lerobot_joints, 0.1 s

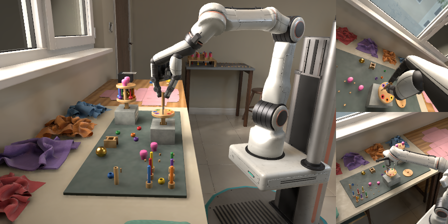R joints -20 -13 106 -58 77 42, 547 57 200, 7 -4 -100, 82 -56 8, 0, tips 22 54 176, 23 81 179, 9 64 89, -14 61 79, -31 59 72. Torso joints 244. Base. Camera 745 937 410, -23 -93 -30, -97 23 1
{"j1.pos": -19.8, "j2.pos": -13.1, "j3.pos": 105.5, "j4.pos": -58.0, "j5.pos": 76.8, "j6.pos": 41.8, "grip.pos": 0, "thumb_x.pos": 21.7, "thumb_y.pos": 54.0, "thumb_z.pos": 176.2, "index_x.pos": 22.5, "index_y.pos": 81.1, "index_z.pos": 178.6, "middle_x.pos": 9.4, "middle_y.pos": 64.3, "middle_z.pos": 88.8, "ring_x.pos": -14.4, "ring_y.pos": 60.8, "ring_z.pos": 79.1, "little_x.pos": -31.2, "little_y.pos": 59.3, "little_z.pos": 71.9, "t1.pos": 244.2, "forward.pos": 0.0, "left.pos": 0.0, "turn_left.pos": 0.0}

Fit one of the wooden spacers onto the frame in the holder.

{"j1.pos": -19.9, "j2.pos": -13.2, "j3.pos": 108.5, "j4.pos": -57.8, "j5.pos": 74.0, "j6.pos": 44.8, "grip.pos": 0, "thumb_x.pos": 23.0, "thumb_y.pos": 64.2, "thumb_z.pos": 173.5, "index_x.pos": 24.1, "index_y.pos": 70.1, "index_z.pos": 175.2, "middle_x.pos": 9.3, "middle_y.pos": 64.2, "middle_z.pos": 88.6, "ring_x.pos": -14.7, "ring_y.pos": 61.2, "ring_z.pos": 78.5, "little_x.pos": -30.6, "little_y.pos": 59.3, "little_z.pos": 71.9, "t1.pos": 244.2, "forward.pos": 0.2, "left.pos": 0.0, "turn_left.pos": 0.0}
